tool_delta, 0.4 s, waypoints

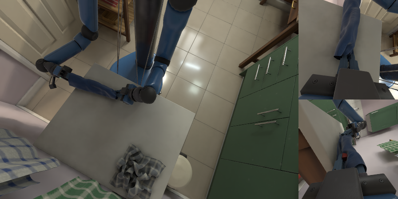R -320 705 313, 92 -1 -40, -7 -99 -12, 28. L -110 717 251, -68 69 25, 33 -3 94, 9. Base. Camera 1521, 8 95 30, 100 -8 0

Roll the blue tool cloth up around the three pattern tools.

R500500500500500500496 L500483500500501507495 B500500500
